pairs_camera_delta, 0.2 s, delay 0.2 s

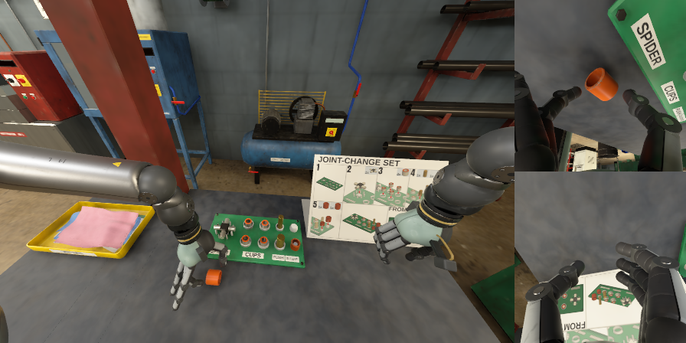R 357 207 436, 0 79 61, -97 -14 18, 42, tips 0 -30 145, 23 29 147, 0 29 146, -23 29 147. L -133 287 489, 21 88 43, 75 -43 50, 56, tips 0 41 145, 23 -99 133, 0 -33 146, -23 -103 129. Base. Head 6 37. Camera 561, 0 -79 -61

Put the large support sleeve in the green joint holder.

R: position x=+0 y=+0 z=+0 rotation rx=-0.1 ry=+0.0 rz=+0.0 grip=+1 thumb thumb_x=+0 thumb_y=+0 thumb_z=+0 index index_x=+0 index_y=+0 index_z=+0 middle middle_x=+0 middle_y=+0 middle_z=+0 ring ring_x=+0 ring_y=+0 ring_z=+0 | L: position x=-5 y=+0 z=+1 rotation rx=-5.2 ry=-7.3 rz=-11.2 grip=-2 thumb thumb_x=+0 thumb_y=-3 thumb_z=-1 index index_x=+0 index_y=-4 index_z=-3 middle middle_x=+0 middle_y=-2 middle_z=+0 ring ring_x=+0 ring_y=+1 ring_z=+0 | base forward=+0 left=+0 turn_left=+0.0
